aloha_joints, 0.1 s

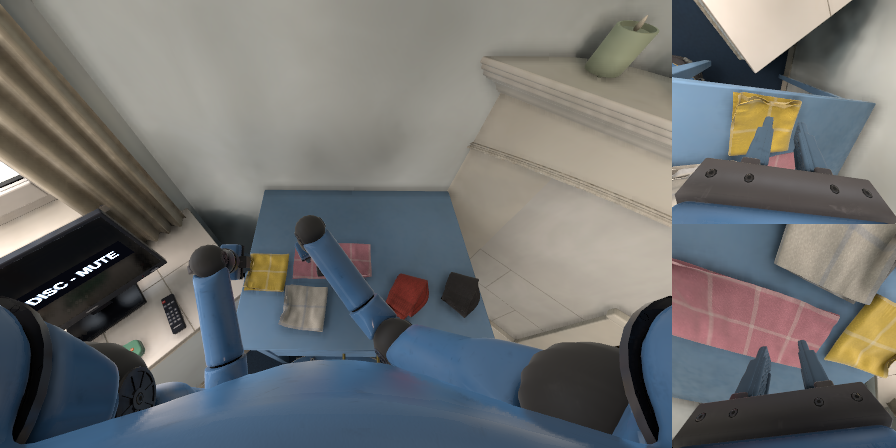R joints -39 16 93 -5 -99 8, 473 73 248, 19 4 -98, -49 87 -6, 39. L joints 15 -11 126 6 -92 -103, 433 288 271, 41 0 -91, 91 1 41, 31. Torso joints 679. Base. Head 0 56. Camera 101 0 987, 56 0 -83, 0 -100 0
[0.268, -0.188, 2.196, 0.108, -1.603, -1.800, 0.33, -0.673, 0.282, 1.618, -0.089, -1.728, 0.132, 0.42, 0.679, 0.000, 0.000, 0.000, 0.000, 0.981]

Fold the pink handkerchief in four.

[0.277, -0.180, 2.190, 0.101, -1.613, -1.812, 0.33, -0.685, 0.333, 1.536, -0.089, -1.728, 0.216, 0.45, 0.679, 0.000, 0.000, 0.000, 0.000, 0.982]
